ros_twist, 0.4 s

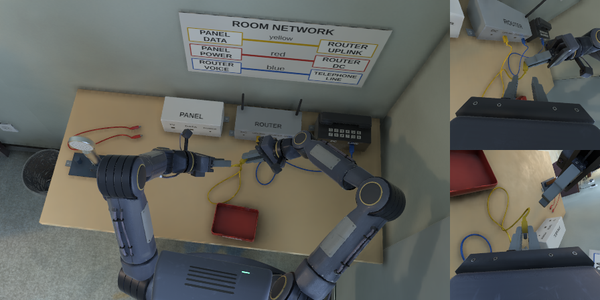R 500 -31 151, -4 78 -63, 35 60 72, 12. L 462 44 181, 29 -78 -55, -36 -62 70, 29. Base. Camera -26 -39 1471, 38 6 -92, 13 -99 -1

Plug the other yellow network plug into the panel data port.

right_twist: {linear: {x: 0.001, y: -0.001, z: 0.000}, angular: {x: 0.00, y: 0.00, z: 0.00}}
right_gripper: {position: 0.000}
left_twist: {linear: {x: 0.038, y: -0.098, z: -0.070}, angular: {x: 0.00, y: 0.00, z: 0.00}}
left_gripper: {position: 0.029}
cmd_vel: {linear: {x: 0.000, y: 0.000}, angular: {z: 0.000}}
